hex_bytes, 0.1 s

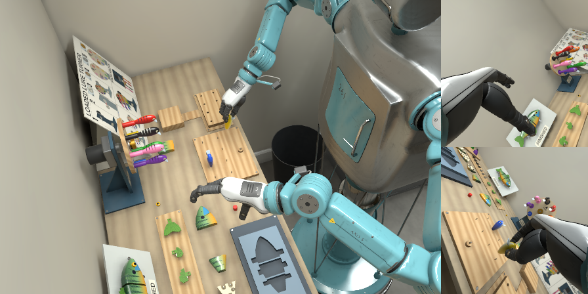R -54 1058 968, -26 96 -7, -70 -24 -68, 4, tips 14 32 124, 17 59 126, 6 44 65. L -64 820 492, -50 86 10, 84 51 -19, 96, tips 15 12 123, 21 -106 124, 4 -106 125. Base. Camera 1182, -6 78 62, 100 8 0

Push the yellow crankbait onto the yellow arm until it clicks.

7DD84F77570076D7B2FFF800800800800800800800800800800800800800800800000800800800800800800800800800800800800
